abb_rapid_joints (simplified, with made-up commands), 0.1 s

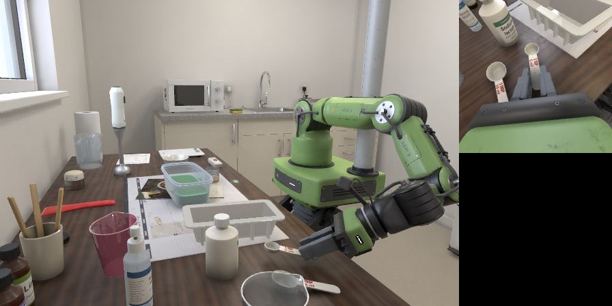R joints -93 79 -15 65 61 53 -105, 265 375 37, 69 -48 -55, -57 -82 0, 21. Torso joints 174. Camera 603 873 367, -31 -93 -22, -95 32 1
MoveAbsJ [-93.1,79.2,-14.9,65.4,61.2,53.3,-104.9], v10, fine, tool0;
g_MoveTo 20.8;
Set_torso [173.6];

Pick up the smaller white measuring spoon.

MoveAbsJ [-92.3,71.4,-14.3,72.4,61.4,51.1,-105.6], v400, fine, tool0;
g_MoveTo 11.4;
